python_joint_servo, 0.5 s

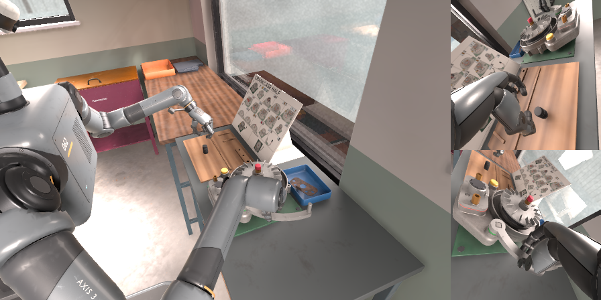R joints 26 51 -37 112 55 -57 -4, 566 -144 111, 6 -2 -100, 63 78 2, 14, tips 16 31 124, 25 62 125, 6 61 125, -13 42 57. L joints 1 47 6 105 70 -76 -37, 511 384 102, -1 1 -100, -71 70 1, 20, tips 17 -21 107, 26 -71 109, 6 -44 75, -13 -40 67. Torso joints 761. Base. Camera 312 -575 702, 24 78 -58, 93 -35 -8
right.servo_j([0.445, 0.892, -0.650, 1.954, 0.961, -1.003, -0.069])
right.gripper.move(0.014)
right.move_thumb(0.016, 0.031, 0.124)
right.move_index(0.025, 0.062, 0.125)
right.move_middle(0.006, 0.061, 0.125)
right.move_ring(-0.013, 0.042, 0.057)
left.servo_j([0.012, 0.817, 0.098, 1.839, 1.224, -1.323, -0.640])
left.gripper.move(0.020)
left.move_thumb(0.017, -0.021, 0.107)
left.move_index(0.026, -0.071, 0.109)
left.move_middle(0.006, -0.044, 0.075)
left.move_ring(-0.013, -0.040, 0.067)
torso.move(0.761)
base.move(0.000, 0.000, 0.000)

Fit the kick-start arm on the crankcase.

right.servo_j([0.445, 0.893, -0.649, 1.955, 0.960, -1.003, -0.068])
right.gripper.move(0.022)
right.move_thumb(0.017, 0.028, 0.124)
right.move_index(0.025, 0.066, 0.125)
right.move_middle(0.006, 0.065, 0.125)
right.move_ring(-0.013, 0.041, 0.059)
left.move_middle(0.006, -0.044, 0.074)
